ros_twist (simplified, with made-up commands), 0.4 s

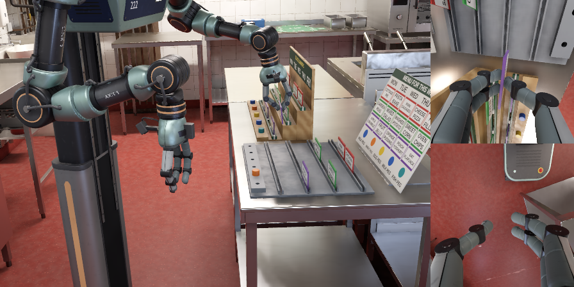R 279 -246 167, 0 1 -100, -2 100 1, 26, tips 0 -22 146, 12 21 147, -12 21 147. L 376 444 148, 21 11 -97, -92 -31 -23, 0, tips 0 9 145, 12 -7 147, -12 -8 146. Base. Camera 662 -1103 594, -30 89 -35, 95 31 -4

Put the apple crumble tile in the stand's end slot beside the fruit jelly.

right_twist: {linear: {x: -0.004, y: 0.006, z: 0.003}, angular: {x: 0.00, y: 0.00, z: 0.00}}
right_gripper: {position: 0.026}
right_thumb: {thumb_x: 0.000, thumb_y: 0.000, thumb_z: 0.000}
right_index: {index_x: 0.000, index_y: 0.000, index_z: 0.000}
right_middle: {middle_x: 0.000, middle_y: 0.000, middle_z: 0.000}
left_twist: {linear: {x: -0.004, y: 0.006, z: -0.001}, angular: {x: -0.01, y: 0.00, z: 0.00}}
left_gripper: {position: 0.000}
left_thumb: {thumb_x: 0.000, thumb_y: 0.000, thumb_z: 0.000}
left_index: {index_x: 0.000, index_y: 0.000, index_z: 0.000}
left_middle: {middle_x: 0.000, middle_y: 0.000, middle_z: 0.000}
cmd_vel: {linear: {x: -0.097, y: 0.201}, angular: {z: -0.028}}
